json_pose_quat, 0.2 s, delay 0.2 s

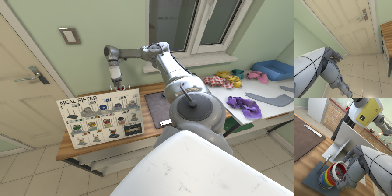R 597 -379 179, 0 0 -100, -79 61 0, 43, tips 12 10 134, 17 88 136, 7 48 67, -11 47 60. L 490 449 372, 0 0 -100, -100 0 0, 104, tips 9 10 133, 25 -112 135, 6 -113 135, -11 -113 131. Base. Head -51 45. Camera 106 -64 626, 44 -55 -71, -78 -62 0
{"right": {"position": [0.597, -0.379, 0.179], "rotation": [0.001, 0.443, -0.896, -0.001], "gripper": 0.043, "thumb": [0.012, 0.010, 0.134], "index": [0.017, 0.088, 0.136], "middle": [0.007, 0.048, 0.067], "ring": [-0.011, 0.047, 0.060]}, "left": {"position": [0.490, 0.449, 0.372], "rotation": [0.001, 0.707, -0.707, 0.000], "gripper": 0.104, "thumb": [0.009, 0.010, 0.133], "index": [0.025, -0.112, 0.135], "middle": [0.006, -0.113, 0.135], "ring": [-0.011, -0.113, 0.131]}, "base": [0.000, 0.000, 0.000], "head": [-0.898, 0.787]}

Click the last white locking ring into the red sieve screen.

{"right": {"position": [0.597, -0.379, 0.176], "rotation": [0.000, 0.443, -0.897, -0.001], "gripper": 0.027, "thumb": [0.013, 0.023, 0.134], "index": [0.017, 0.076, 0.134], "middle": [0.007, 0.048, 0.068], "ring": [-0.011, 0.046, 0.061]}, "head": [-0.895, 0.786]}
